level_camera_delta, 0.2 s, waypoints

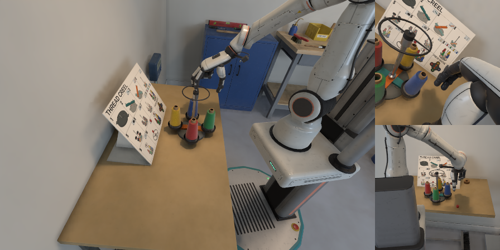R 145 487 841, 0 100 -1, -100 0 2, 92, tips 22 12 177, 34 125 178, 9 127 178, -14 57 94, -30 55 85. Base. Camera 666, 5 66 75, 100 -8 0

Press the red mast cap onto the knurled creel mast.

R520550520501498500481t500510500i500489500m500488500r500500500l500500500 B500500500
